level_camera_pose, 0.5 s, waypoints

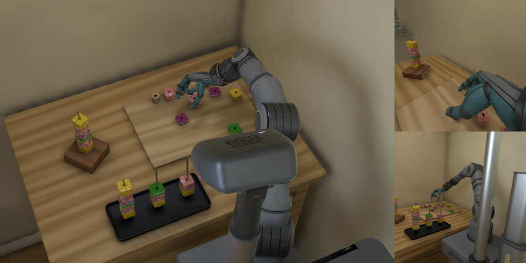R -10 1240 1082, -41 82 -41, -71 0 71, 27, tips 13 12 105, 13 66 105, 5 37 62. Base. Camera 1368, 1 79 62, 100 -2 0
R498810520459582459429500571027t500500500i500500500m500500500 B500500500

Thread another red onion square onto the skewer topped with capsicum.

R501824528452582469446500584028
